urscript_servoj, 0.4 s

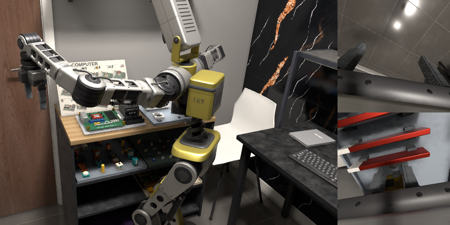R joints 66 95 -96 82 97 -60 24, 280 -606 28, 0 0 -100, 63 78 0, 32. L joints 122 68 -102 81 -81 109 -99, 432 444 332, 0 0 -100, -92 38 0, 110. Torso joints 404. Base. Camera -401 1227 798, 34 -84 -41, -91 -40 7
servoj([1.1469, 1.6620, -1.6827, 1.4300, 1.6965, -1.0468, 0.4114]) # right
rq_move(182) # right
servoj([2.1284, 1.1784, -1.7834, 1.4157, -1.4066, 1.9042, -1.7193]) # left
rq_move(0) # left
set_torso([0.404])
set_base([0.000, 0.000, 0.0000])

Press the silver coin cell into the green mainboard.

servoj([1.1321, 1.6467, -1.6978, 1.4153, 1.7057, -1.0162, 0.4073]) # right
set_base([0.000, 0.000, 0.0001])
